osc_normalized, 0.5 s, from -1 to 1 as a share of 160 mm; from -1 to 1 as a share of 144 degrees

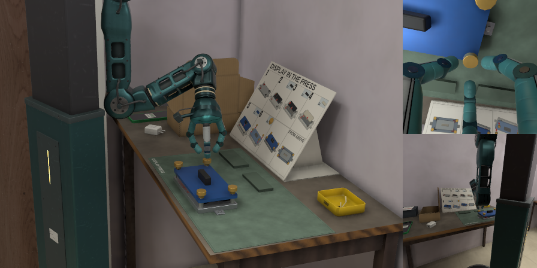R 229 -201 91, 5 -3 -100, 67 74 1, 37, tips 0 -27 152, 23 14 152, -23 13 152. Base. Camera -915 -1381 731, 65 68 -34, 73 -68 2

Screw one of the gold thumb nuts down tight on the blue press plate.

[0.000, 0.000, 0.187, 0.000, 0.000, 0.000, 0.49, 0.000, 0.000, 0.000, 0.000, 0.000, 0.000, 0.000, 0.000, 0.000, 0.000, 0.000, 0.000]
